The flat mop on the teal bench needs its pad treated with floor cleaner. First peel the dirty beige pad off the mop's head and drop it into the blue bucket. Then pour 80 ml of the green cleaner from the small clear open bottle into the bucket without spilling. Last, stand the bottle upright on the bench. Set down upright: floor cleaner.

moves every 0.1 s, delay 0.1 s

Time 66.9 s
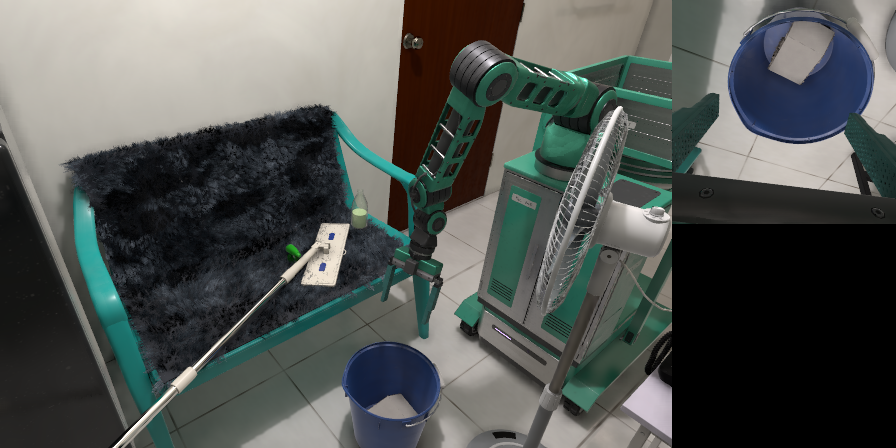C532 R554716490482596479577500436128e585549491

R483465536504493496500
R481471540504493497500
R478479543504492497500
R477485544504492498500
R474491548504492498500e485513518
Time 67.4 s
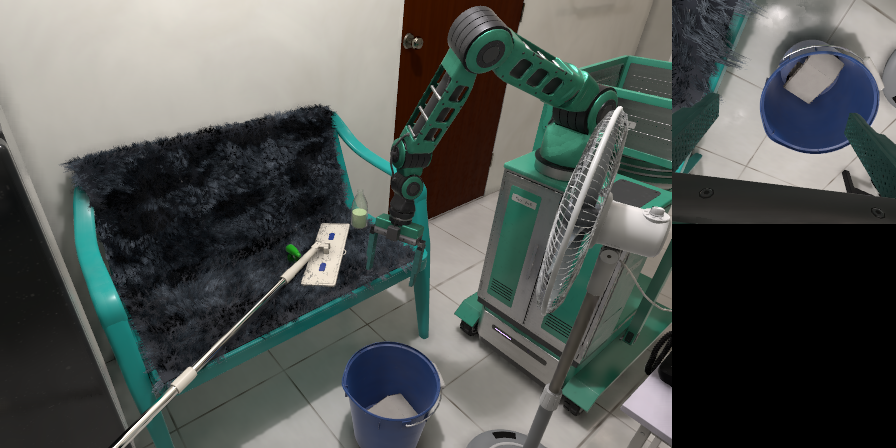C532 R544701510490598484584500446128e584535503

R473495549504491498500
R471497551504491498500
R471497551504491499500
R472497550504491499500
R471497551504491499500
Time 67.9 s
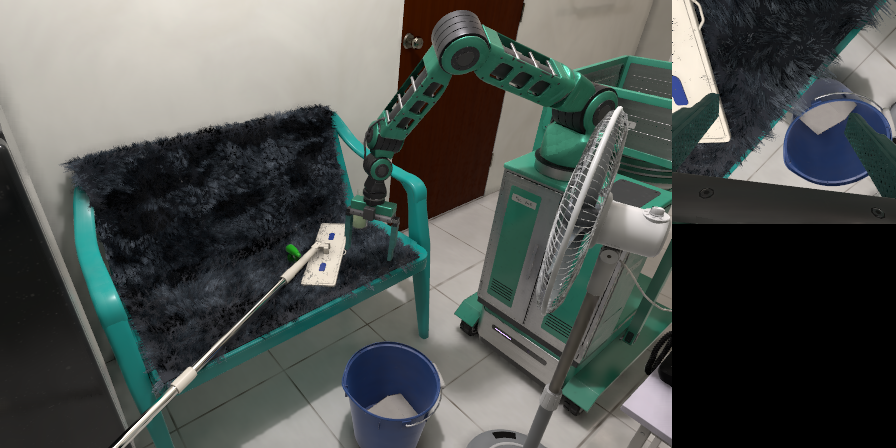C532 R530699535495599490592501461128e577539516

R472496550503492499500
R472497549503492499500
R472496550504491499500
R472498549504491499500
R472499549504492499500
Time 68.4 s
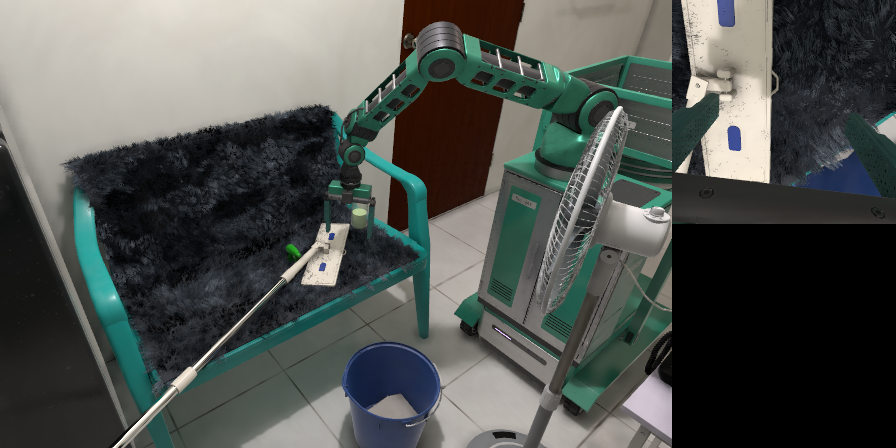C532 R515697561499600496597500476128e570546530

R475503545503493500500
R478511539502495500500
R481518534
R486518523
R491513515
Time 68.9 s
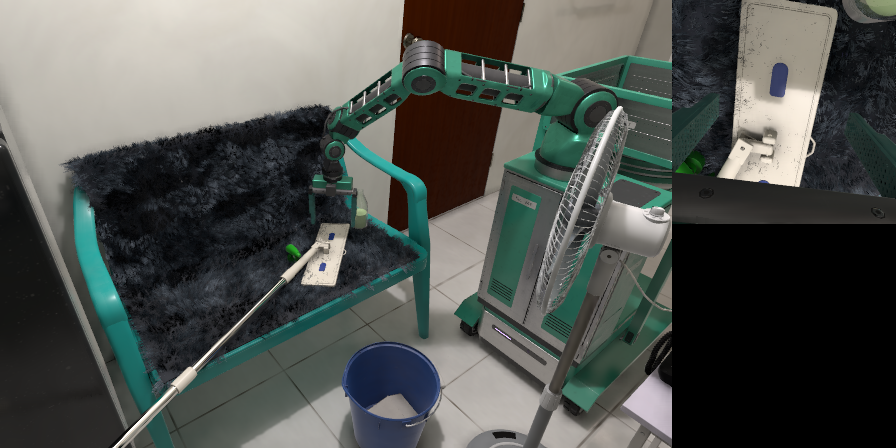C532 R503703581501600500599499485128e565559546

R496506507
hold
R501499501
hold
R501500500
R501503499
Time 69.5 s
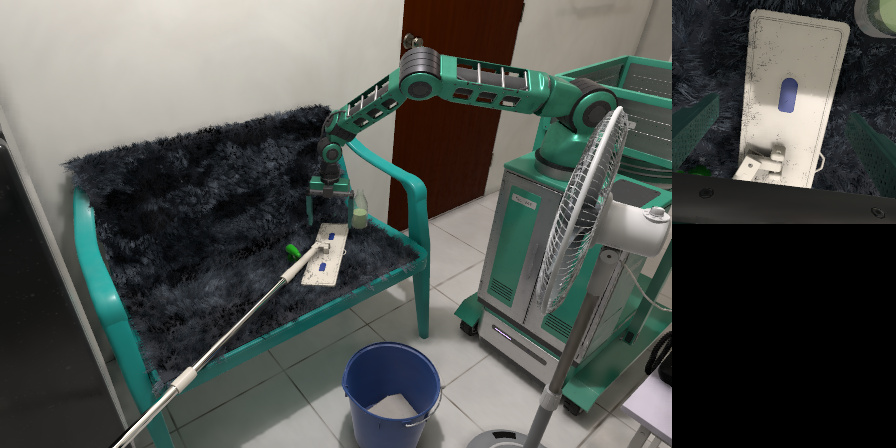C532 R501705584500600500599500485128e564564550

R502508497
R503516493
R503522491500501500500
R502523491
R502520494
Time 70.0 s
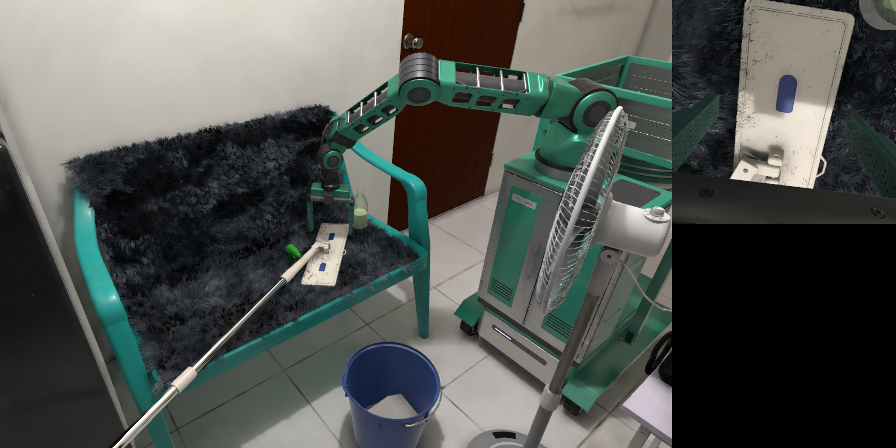C532 R502712582500600500599500484128e563568549

R501517497
R501514500
R501509501
R501505500
R501502500
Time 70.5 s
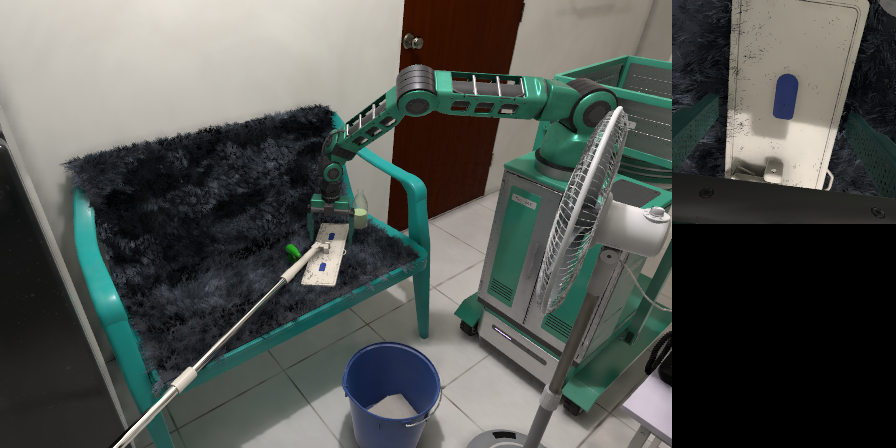C532 R502720580500600500599500484128e562575549

hold
R501499501500500501462
hold
R501499500500500500500
hold
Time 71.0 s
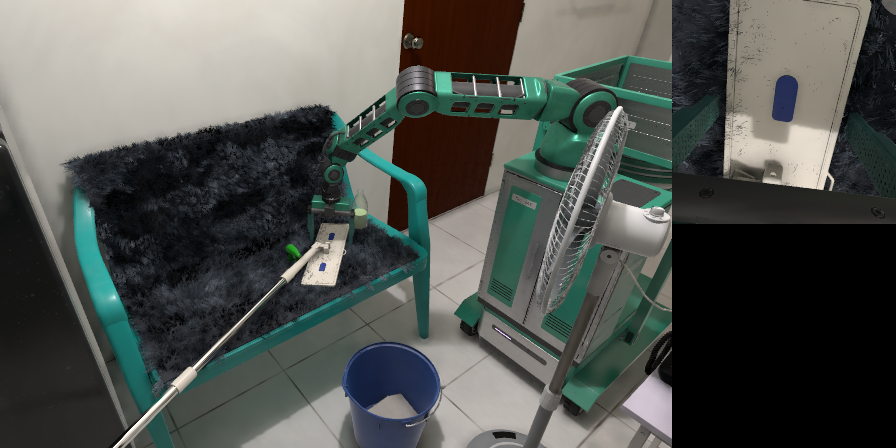C532 R502721580500600500599500484128e562575549

hold
hold
hold
hold
hold
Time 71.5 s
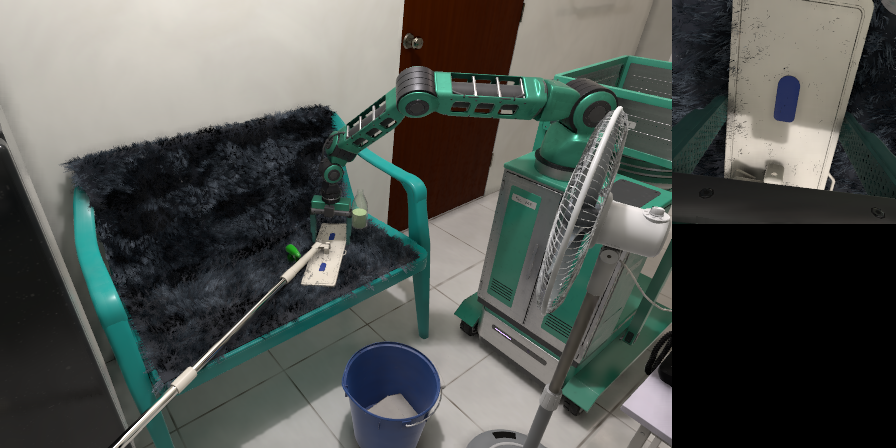C532 R502721580500600500599500484110e562575549

R499497501500497500500
R498496501500494500500
R497496501500491500500
R497497500500490500500
R496497500500488500500
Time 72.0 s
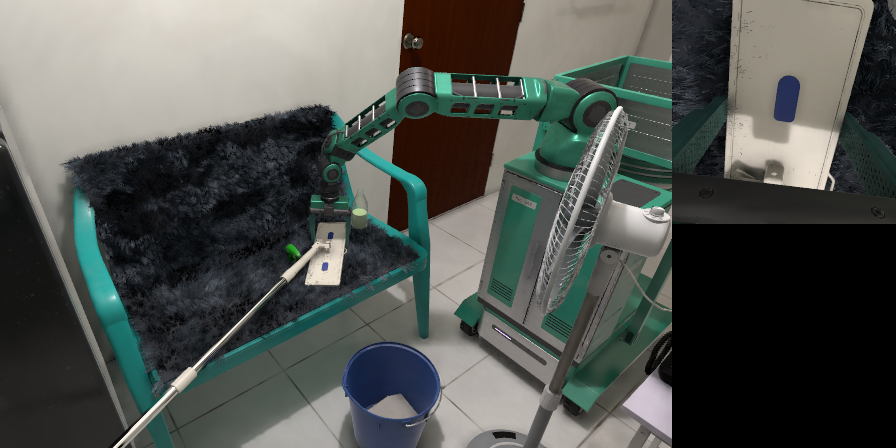C532 R501720581500600500600500493110e562576549

R496498501499487500500
R496498502499486500500
R498498504499486501500
R500498505500485501500
R502499508500484500500e499519500
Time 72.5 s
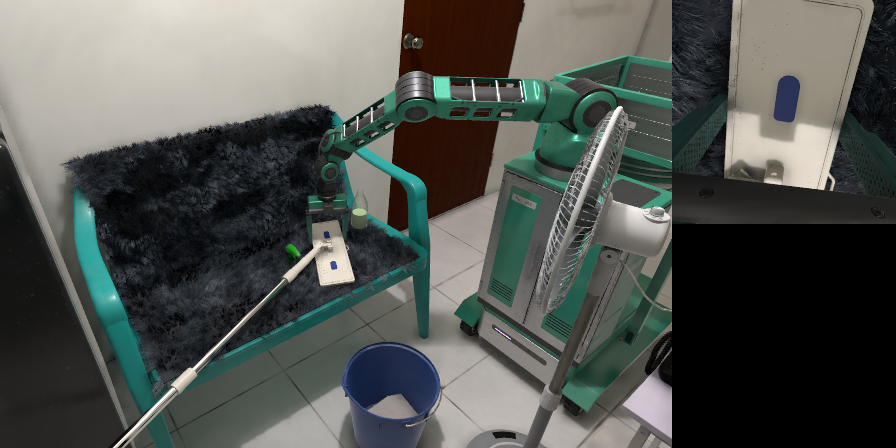C532 R499720581500600500599500517110e562578549

R502499509500484500500
R503499510500484500500
R504498511499483500500
R504499511499484500500
R503498512500484500500
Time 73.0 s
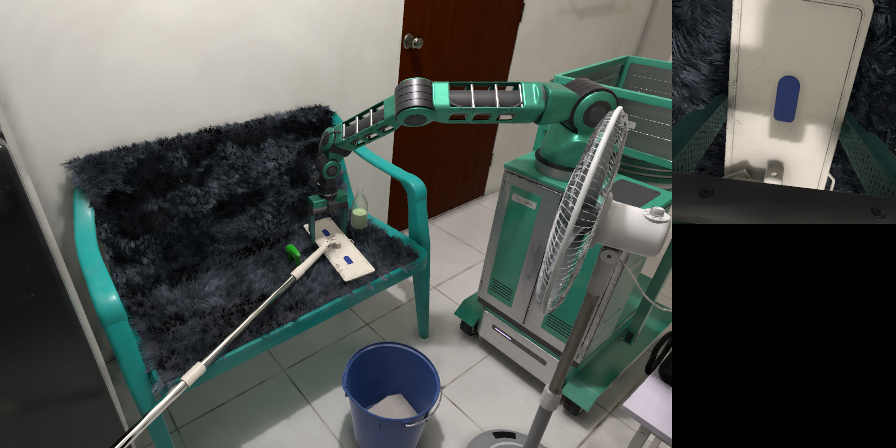C532 R500720586500600500589500545110e561582549

R502499510500484500500
R502498509500484500500
R501499509500485500500
R499498506499486500500
R498499506499487500500
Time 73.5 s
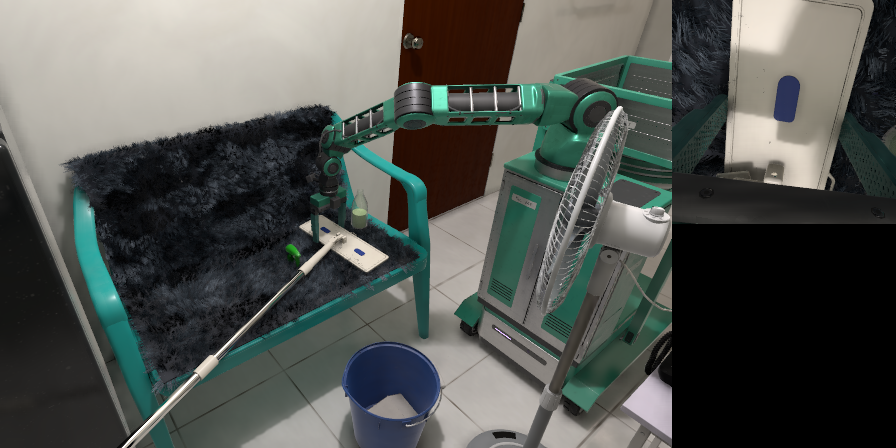C532 R500720591500600500573500568110e561585550

R497499505500488500500
R497501503500489500500
R497502501500490500500
R497501501500492500500
R498500500500495500500
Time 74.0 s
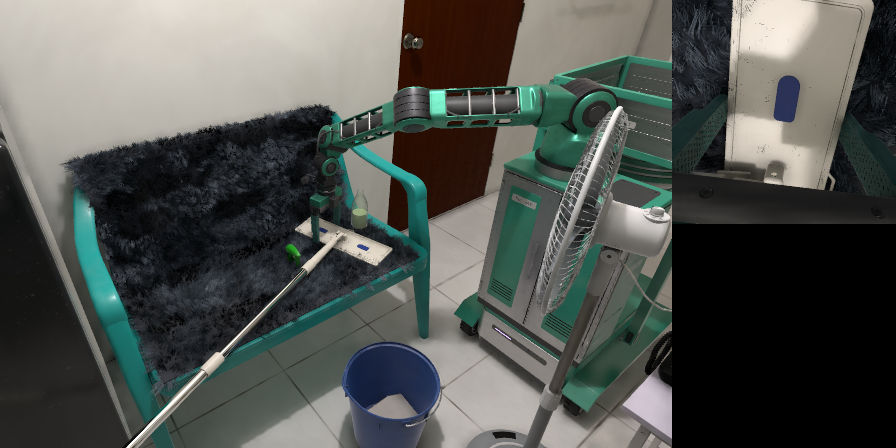C532 R498721592500600500558500581110e561589553

hold
hold
hold
R502499500500499500516
hold
hold
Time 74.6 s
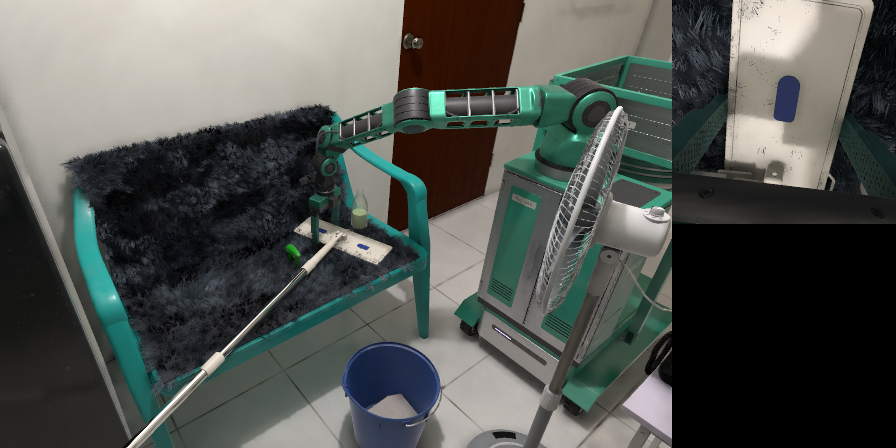C532 R497721592500600500556500583110e562590554

hold
hold
hold
R501496500
R501490500
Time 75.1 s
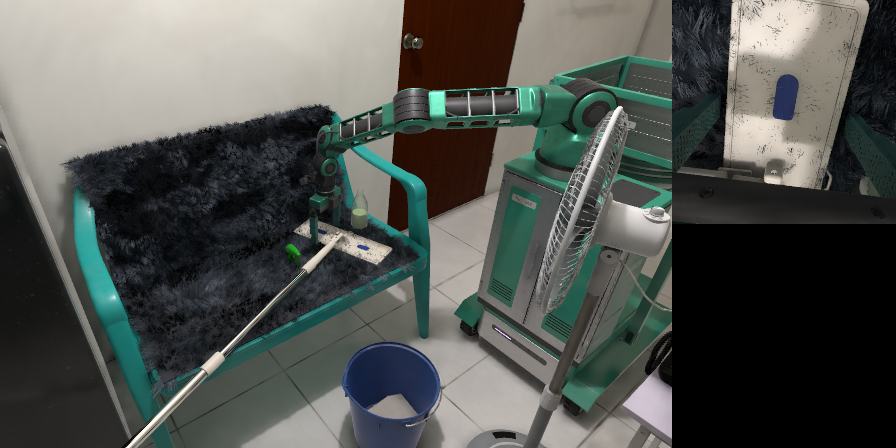C532 R497721592500600500556500583126e562590554

R501478499
R502467499
R503460497500502501500
R506460494500504502500
R510465489500507503500
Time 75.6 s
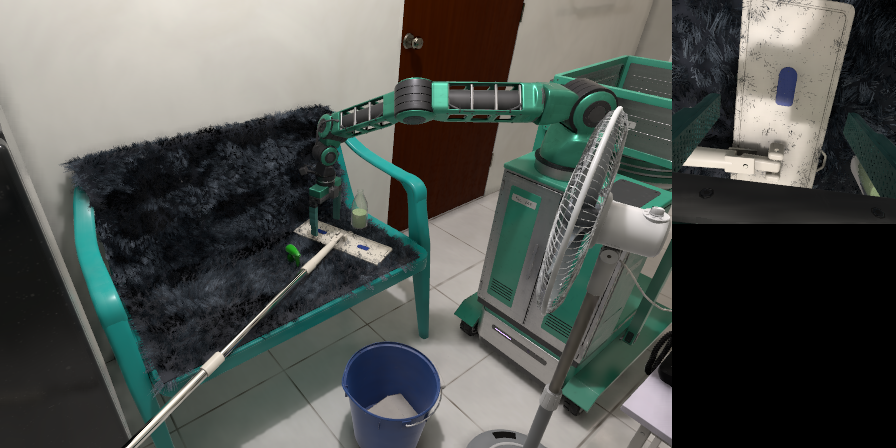C532 R497709592499600500557500582126e562580550

R514472485501511504500
R516477481501514506500
R517481478501516507500
R519482477502517508500e512482452
R520483476502517508500e514484451
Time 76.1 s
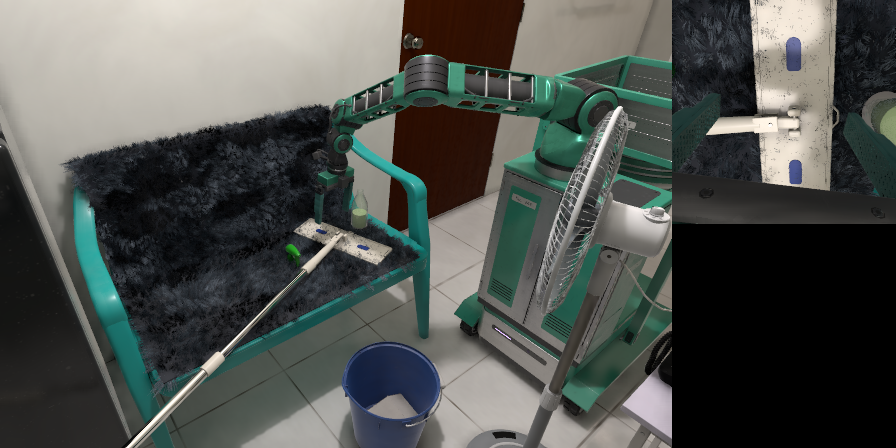C532 R504696583490599502572506569126e565563532

R519483477502517508500
R519482477501517508500
R519483477501517508500
R520483478502517508500
R520483477502517507500
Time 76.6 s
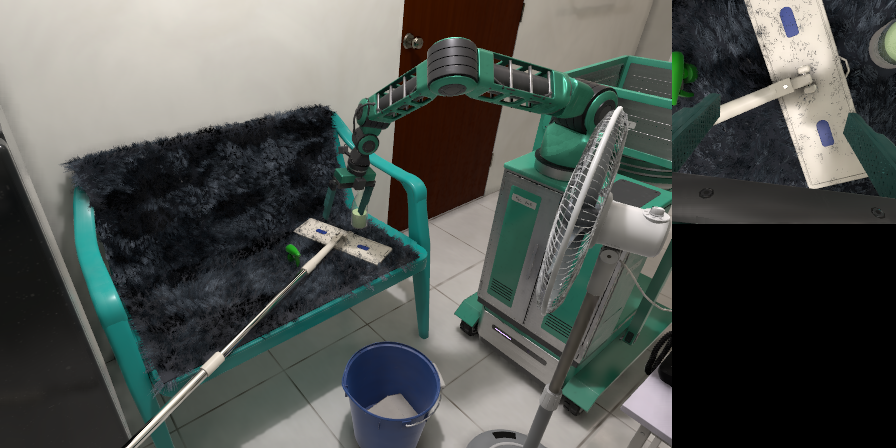C532 R513687571477597510588517544126e575549510

R519482478501517507500
R519482478501517508500e527493459
R519483479502516508500
R516486482502514506500
R511489488501510504500
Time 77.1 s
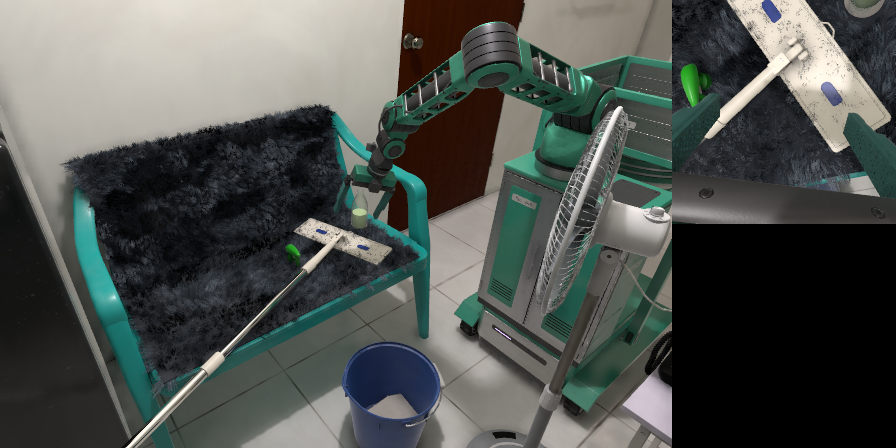C532 R523679559468592520594529517126e589540490

R507494494500506503500
R504497499
hold
R500499500
hold
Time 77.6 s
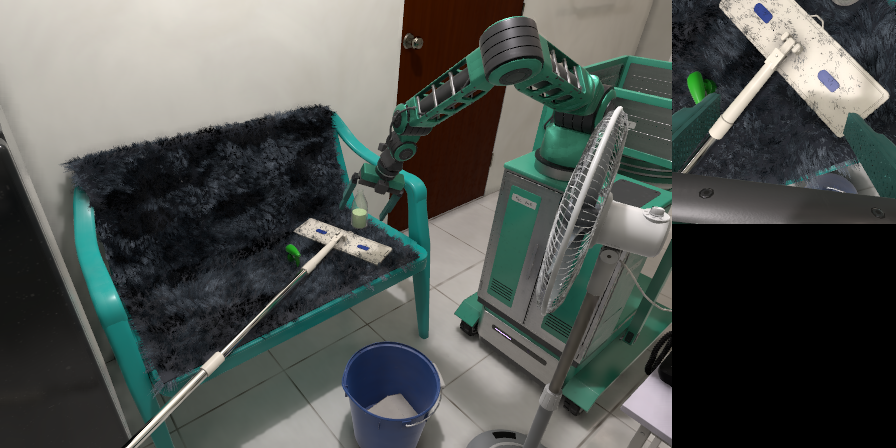C532 R526676556466591524594534507126e595537485

hold
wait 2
R501500502500501500500
R501502503501503501500
R502504504501506502500
R503505505500508503500
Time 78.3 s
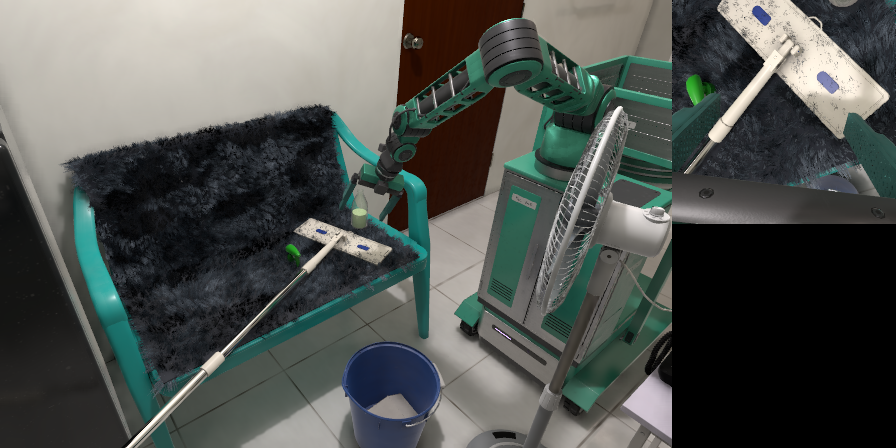C532 R526677556466590526594534505126e595538484

R503505508500509503500e495512498
R504507509500511504500e495513498
R504508509500512505500e495515496
R505510509500514506500e496518494
R505509510500515507500e496518493
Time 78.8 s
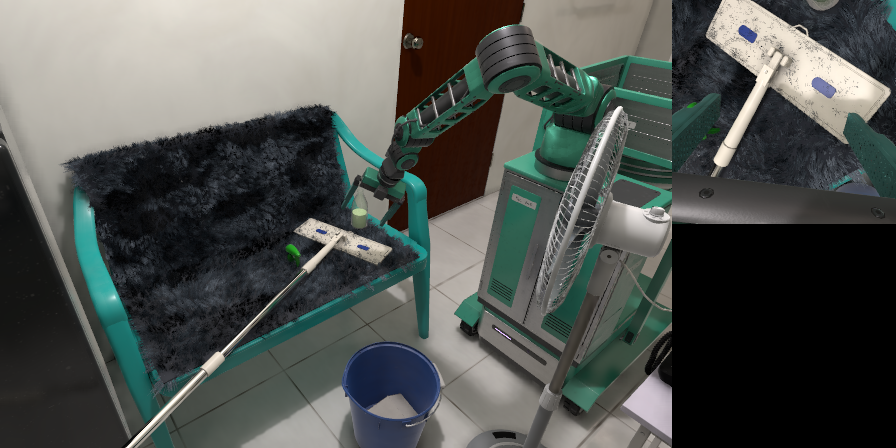C532 R528681560465588532590541487126e594541483

R506509511500516507500e496519493
R507510511500517508500e496520493
R507510511500517510500e496521493
R507510511500518512500e496522493
R507508511500518513500e496522493
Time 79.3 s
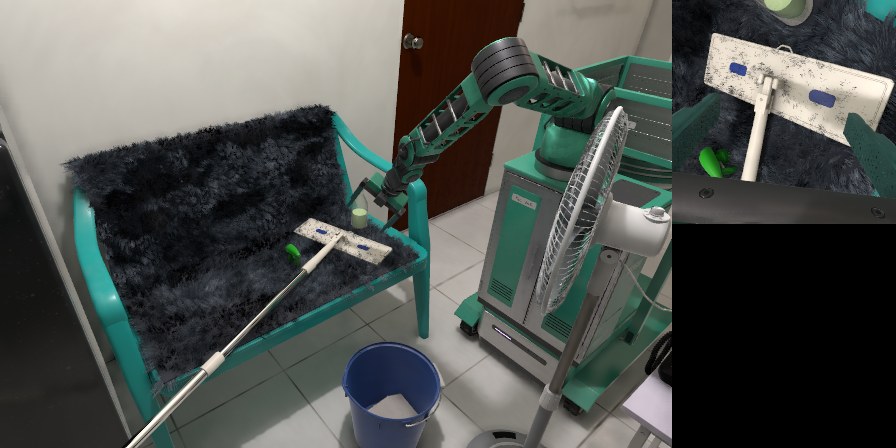C532 R531686565463583543575553462126e592546482

R507508510500518514500e496522493
R507507509499518515500e497523493
R507506509498518515500e497524493
R507505507497517517500e497524493
R507505506497516518500e497524493
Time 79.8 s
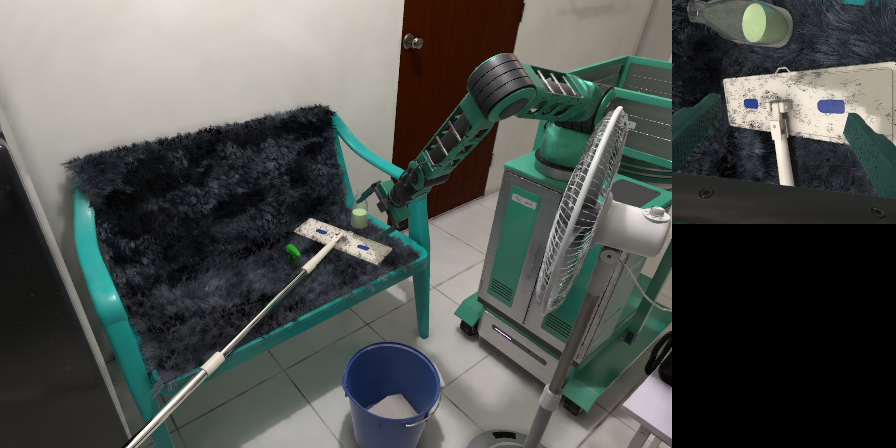C532 R534690570459574554544568441126e591553479

R507504504497516519500e497524494
R507503502496515519500e498524494
R506502500495513519500e498523494
R506501498494512520500e498524494
R505500496494511520500e498523495
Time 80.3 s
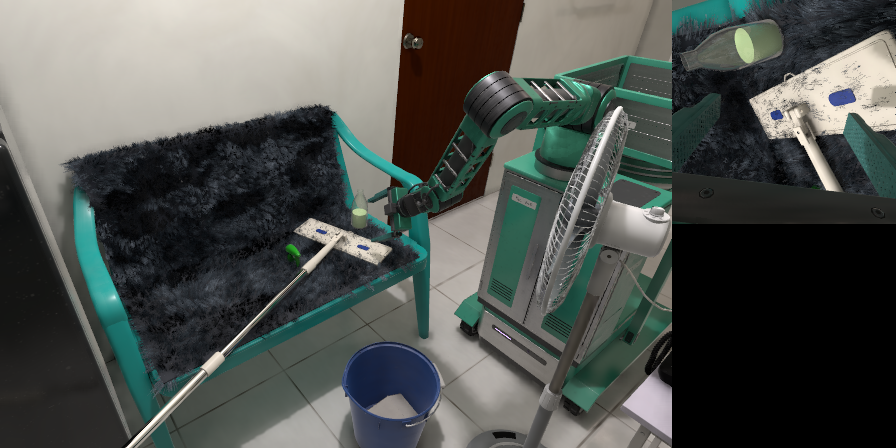C532 R537693571451563561503571429126e590561477

R505499494493510520500e499523495
R505500493492509520500e499523496
R504499492491508519500e499522496
R504499491491507518500e499520497
R504498489491505517500e499520497
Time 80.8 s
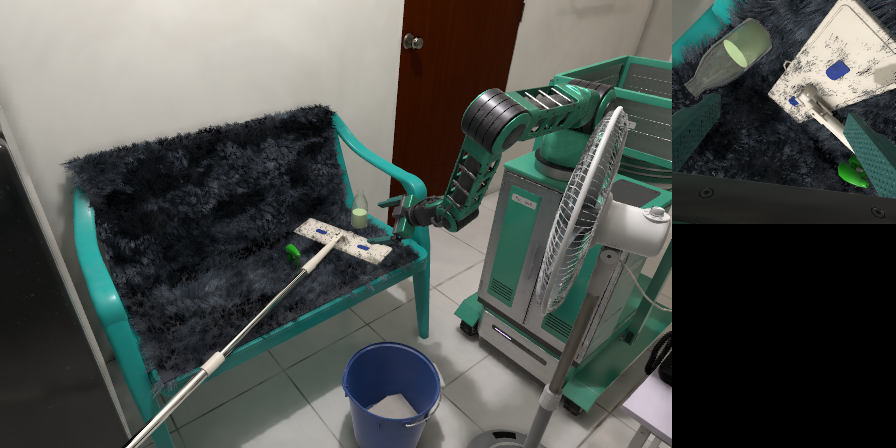C532 R539693567441553562468555423126e590569475

R504498487490504517500e500519497
R504498487490504516500e500518497
R503499486490503514500e500517498
R503499487491502513500e500516499
R503499487491502512500e499515499
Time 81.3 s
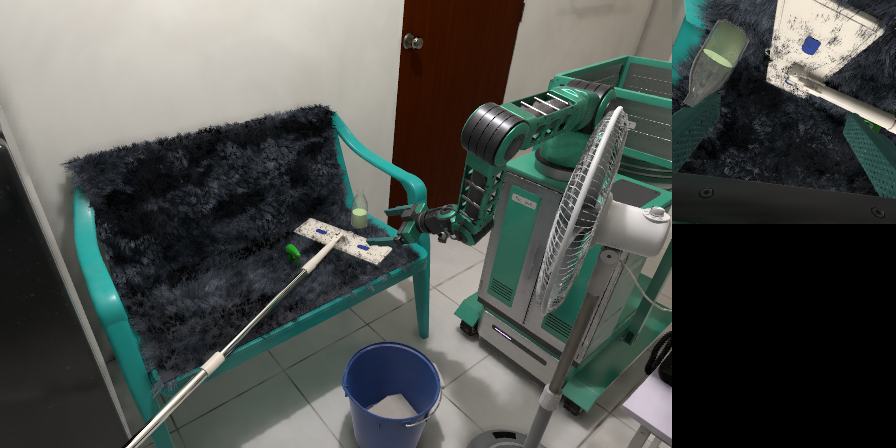C532 R540692560432546558451530418126e590576474

R503499488491502511500e500513499
R503498489492501509500e500512499
R503498490493501508500e499511500
R503499491494501507500e499510500
R502499493494500506500e499509501
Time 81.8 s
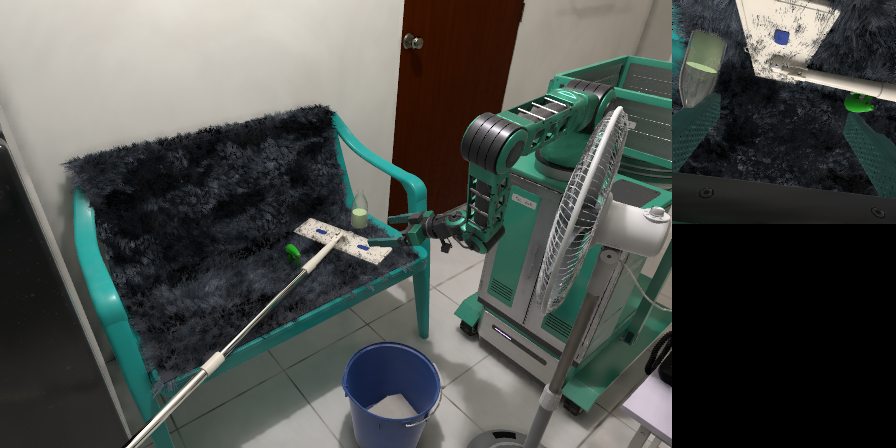C532 R542692554427542553445509417126e591580473

R502499494495500504500e499507501
R502499496497500503500e499506501
R501499497
R501499499499500501500
hold
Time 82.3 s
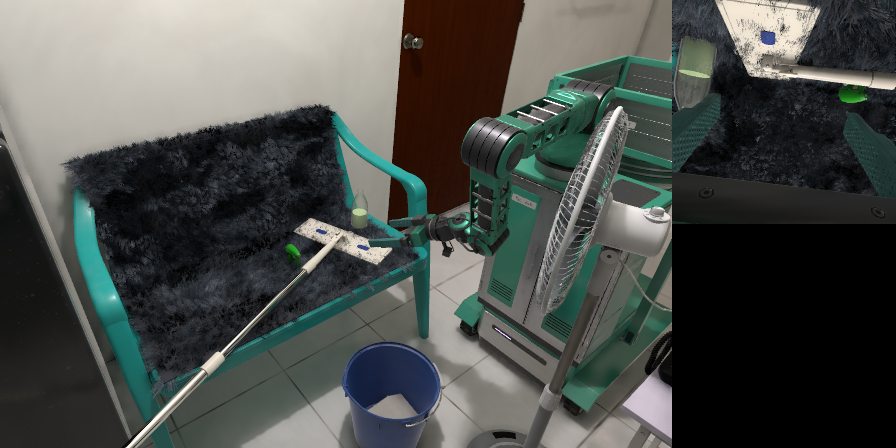C532 R542692551424541551444500417126e591582473

hold
R501503504501500501500e502514497
R501509507502500503500e508527491
R501517512503500505500e515547487
R500524516504500506500e516559490
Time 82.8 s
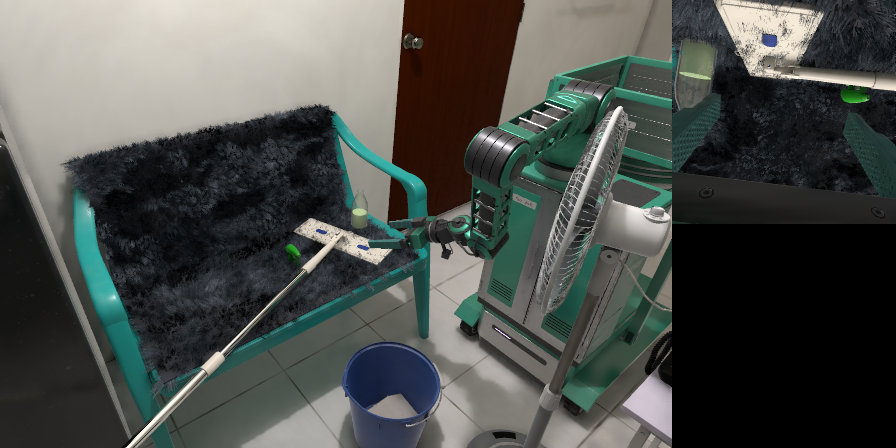C532 R542694553423538552444500417126e593587471

R500527518505500507500e522567491
R500526518505500507500e523566495
R501521514504499506500
R501513510503500504500
R501505505
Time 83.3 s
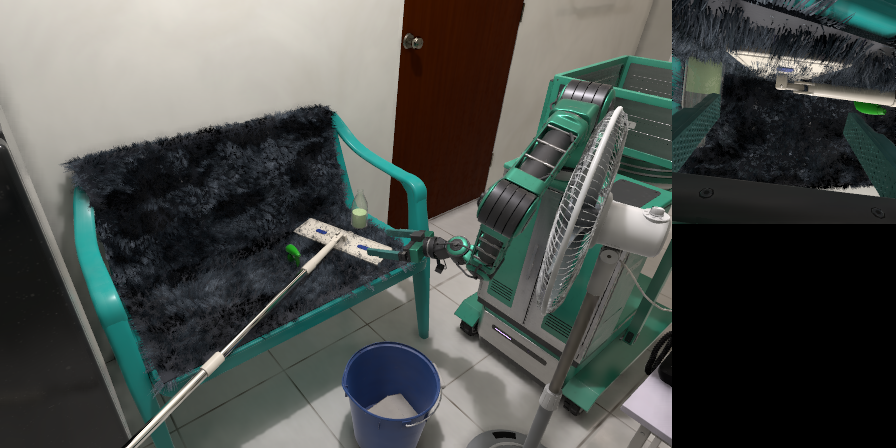C532 R542707561419525554445500417126e603616467

hold
R501499501
hold
R501500501
R500503501
R499508502
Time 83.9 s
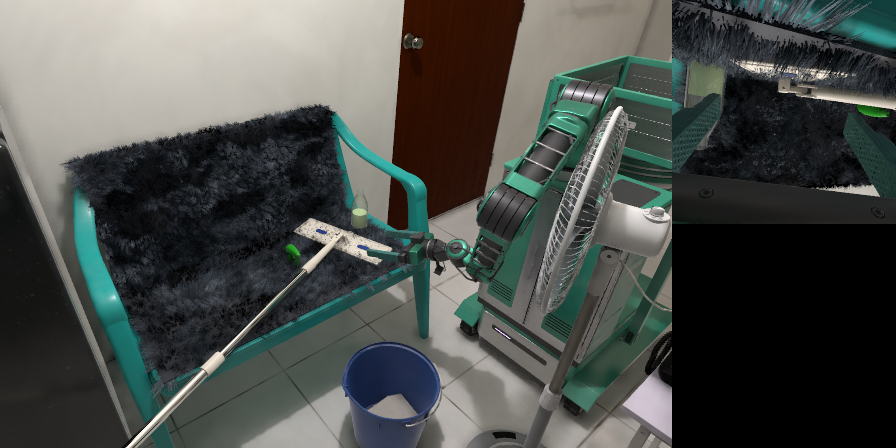C532 R542708562420524554444500417126e603620467

R499514503
R499518503
R499518503
R500514501
R501509501
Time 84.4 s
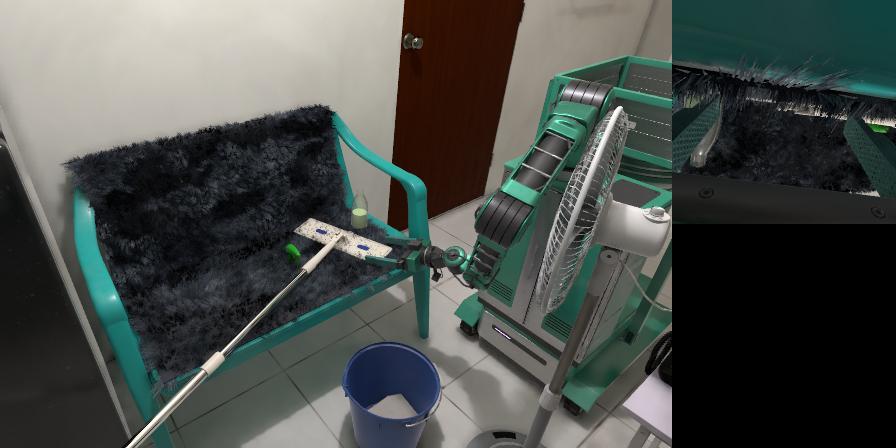C532 R541716563420524554444501417126e604626470

R501505500
hold
hold
R501499501500500500464
hold
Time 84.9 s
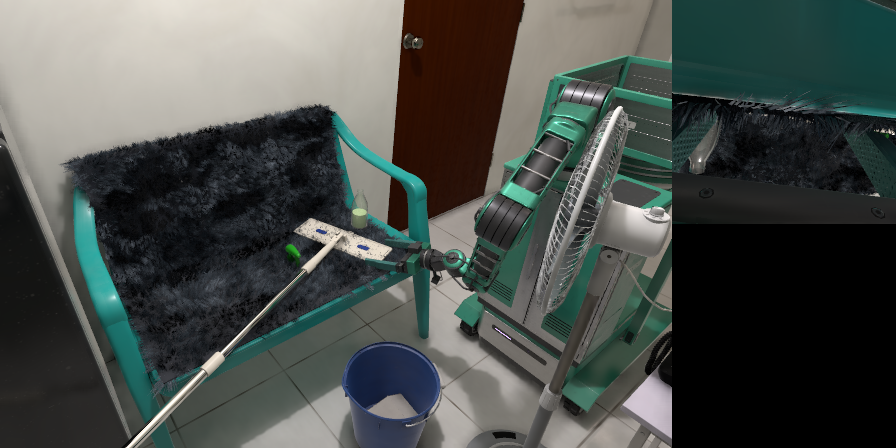C532 R541718563420524554444500417126e604628471

hold
hold
hold
hold
hold
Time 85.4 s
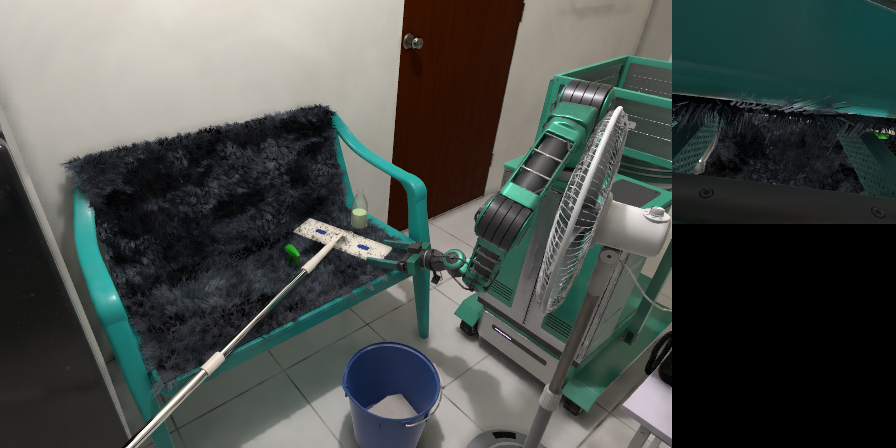C532 R541718563419524554444501417110e604628471

hold
hold
R500496500502501498500
R500493499504501496500
R500490499507502494500
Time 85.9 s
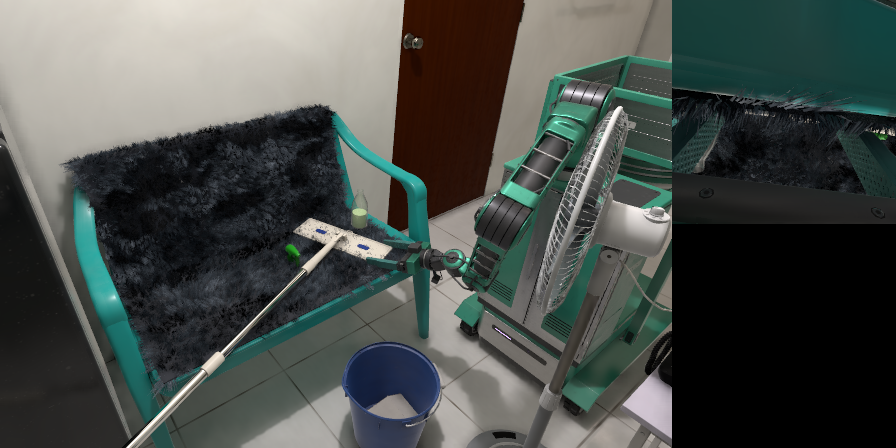C532 R541718563420524555444503417110e604628470

R500488499509503492500
R499486498510504490500
R499485498511504489500
R499484498513504488500
R499484498513505489500
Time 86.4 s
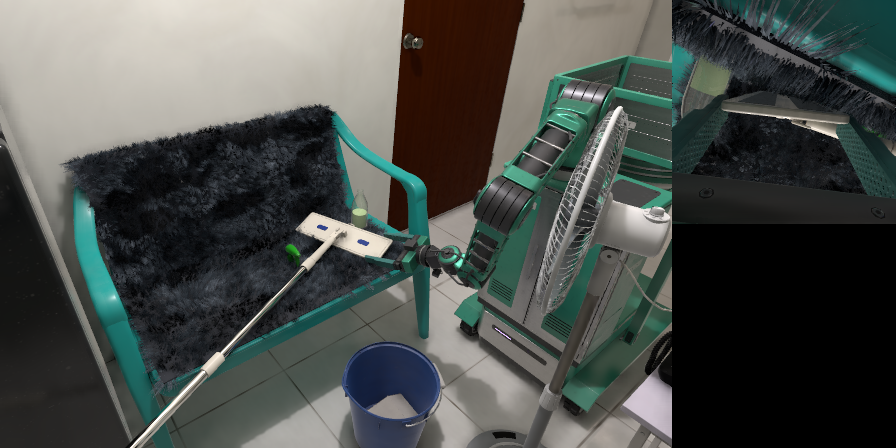C532 R540712561428527564442526423110e601615468

R499485497513505488500
R498486497513504488500
R498487498513503488500
R498488498513503488500
R498488497513503487500
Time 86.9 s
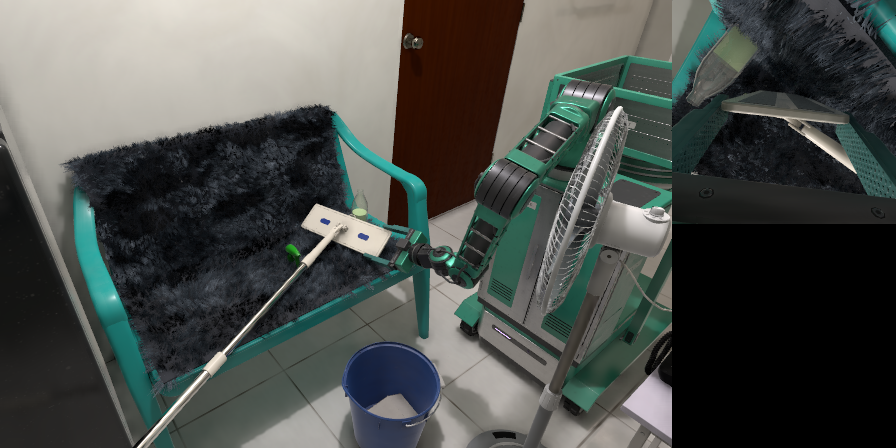C532 R539705560439527575446556436110e600603466

R498488497513503487500
R500488499512501487500
R501487501511499487500
R501488502510499488500
R501491502509499490500
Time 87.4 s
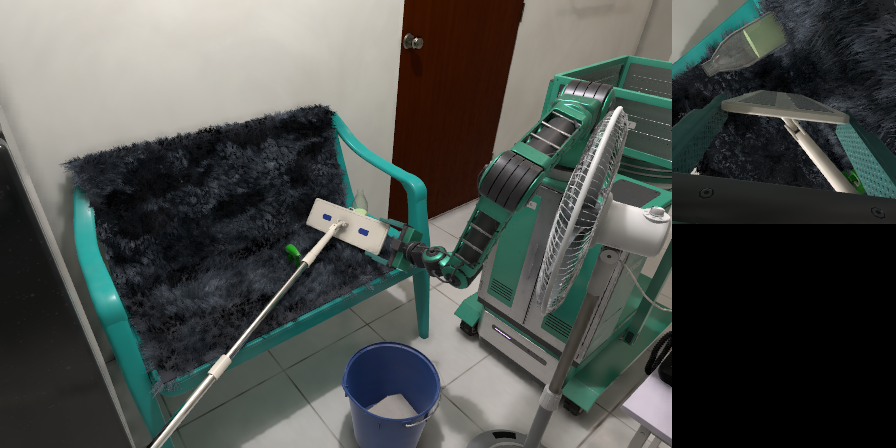C532 R538700559447524581462579451110e600598464

R501493502507500492500
R501494501505500495500
hold
R501498501
R501498502501501501500
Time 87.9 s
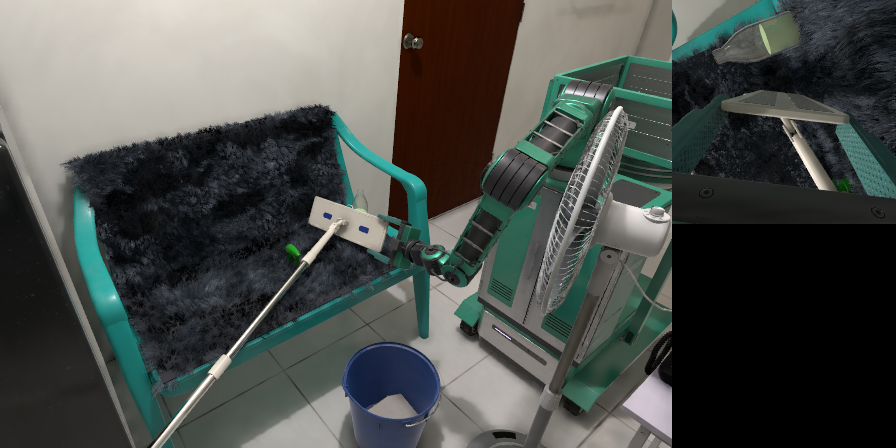C532 R539698559448523582472586458110e602597463

hold
R501499501
hold
hold
hold
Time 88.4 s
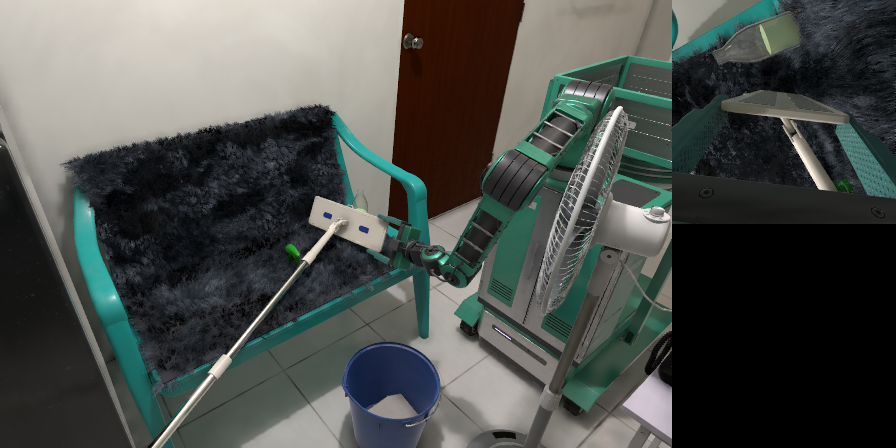C532 R539698559448523583471586458110e602597463

R501498501
hold
hold
hold
hold
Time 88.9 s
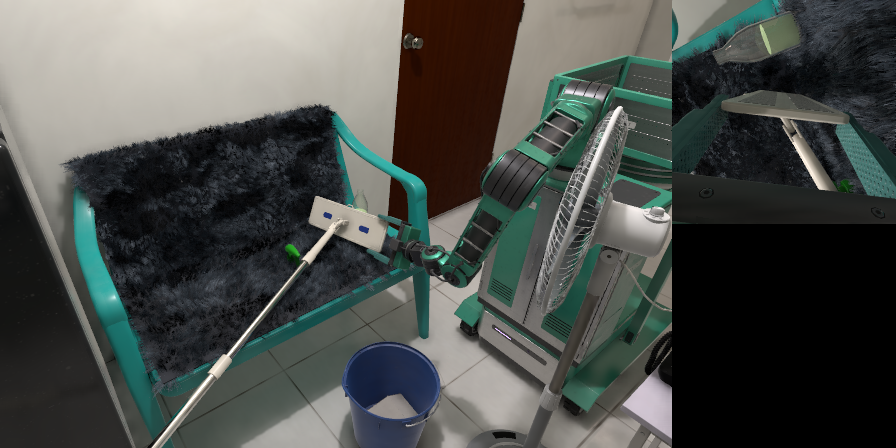C532 R539698559448523582471586458110e602597463

hold
hold
hold
hold
hold
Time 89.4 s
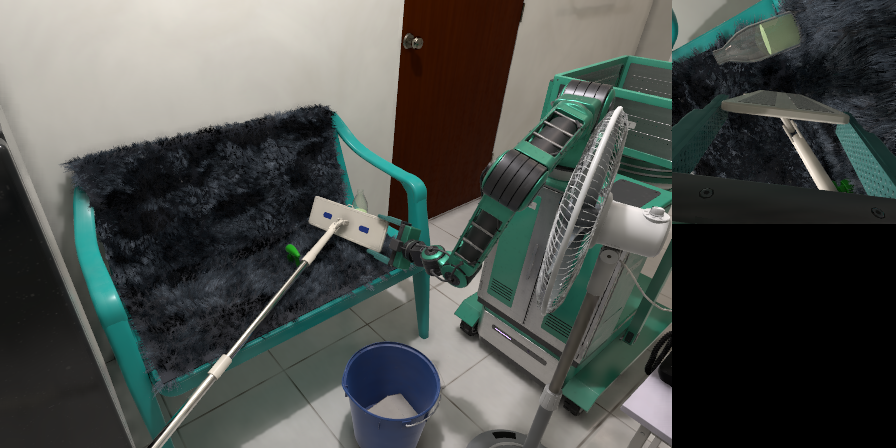C532 R539698559448523582471586458110e602597463

hold
Re494505506
Re487503512
Re481501518
Re480501519
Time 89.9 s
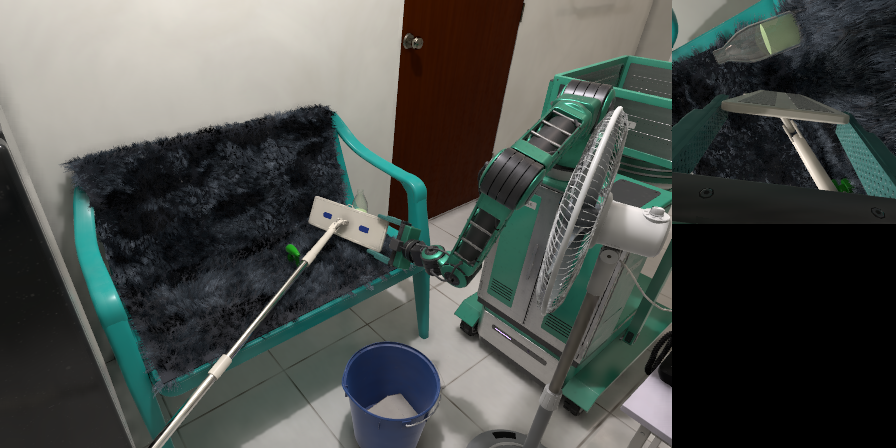C532 R539698559448523582471586458110e600596464

Re481502519
Re480502519
Re480502519
Re480502519
Re480502519
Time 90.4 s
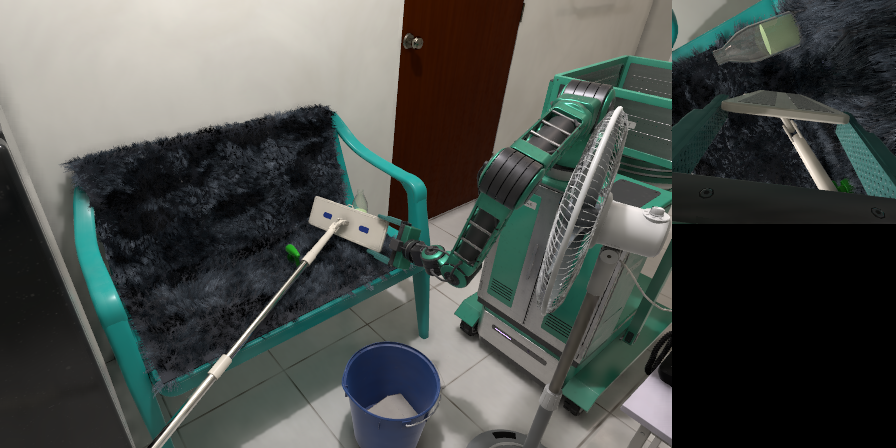C532 R539698559448523582471586458110e600596464

Re485503514
Re485503514
hold
hold
hold
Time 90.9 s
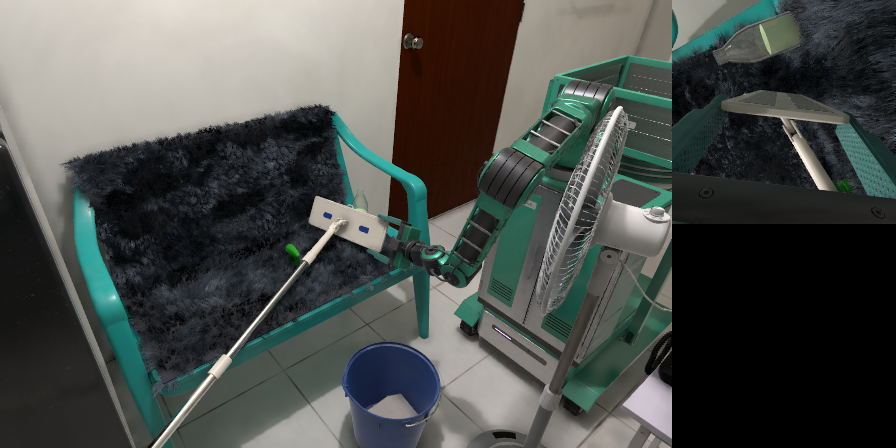C532 R539698559448523582471586458110e600596464

hold
R501498501502500499500
R501496501504499496500e499506502
R500494501507498492500e497504504
R499491501510497488500e495502504
